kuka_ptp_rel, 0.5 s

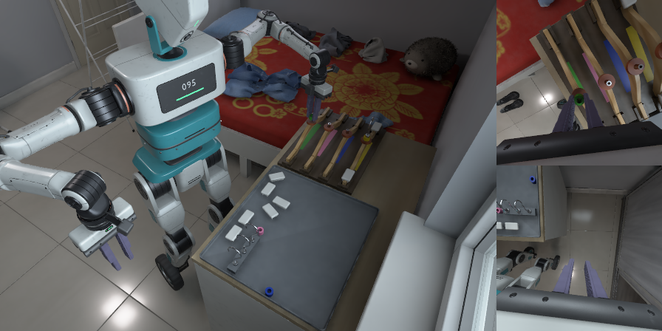R joints 118 77 -110 108 -82 95 -159, 399 -404 1029, 0 0 -100, 17 -99 0, 26. L joints 95 117 -104 121 83 -82 -89, 228 520 907, 0 0 -100, 100 -8 0, 22. Torso joints 398. Base. Camera 934 -447 1772, -54 46 -70, 66 75 -2

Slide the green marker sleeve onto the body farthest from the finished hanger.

L: PTP_REL {A1 -0.71, A2 -0.44, A3 -1.73, A4 -0.42, A5 -0.91, A6 2.24, A7 0.21}
L: GRIP(33.2)
